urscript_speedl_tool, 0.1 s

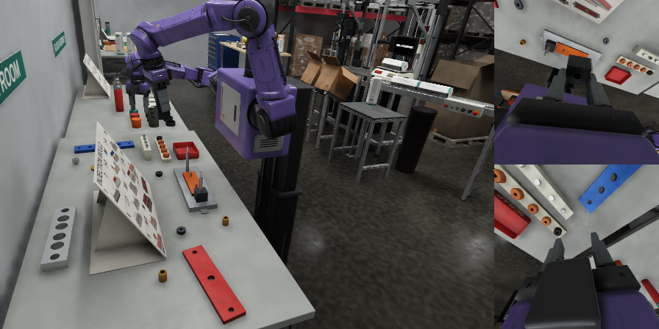R -465 456 1447, 0 100 0, -99 0 13, 54. L -251 305 1021, 17 98 10, -54 1 84, 40. Base. Camera 635, 3 44 90, 100 -8 0

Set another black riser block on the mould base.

speedl(in_tool([0.000, 0.000, 0.000, 0.00, 0.00, 0.00]), a=5) # right
rq_move(110) # right
speedl(in_tool([-0.177, 0.142, 0.043, 0.04, -0.01, 0.22]), a=5) # left
rq_move(175) # left
set_base([0.000, 0.000, 0.00])
